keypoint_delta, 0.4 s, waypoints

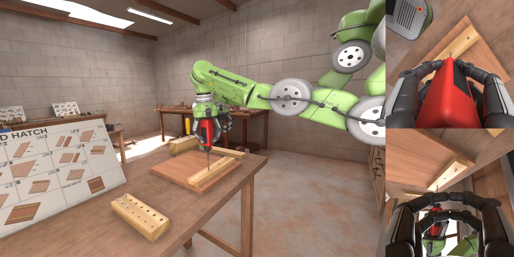R 136 208 862, -10 64 -76, 99 0 -13, 0, tips 18 -8 130, 18 5 130, -18 6 130, -18 -7 130. L 47 194 673, 4 100 3, -100 4 -7, 18, tips 21 16 144, 18 -18 145, -18 -17 145, -18 17 145. Base. Camera 364, -1 21 98, 100 6 0

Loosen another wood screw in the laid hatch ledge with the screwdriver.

R498501501501499499501499499t500501499i500497499m500498499r500503499 L499504502517499499487499498t498470483i500544471m500543471r500458472 B500500500
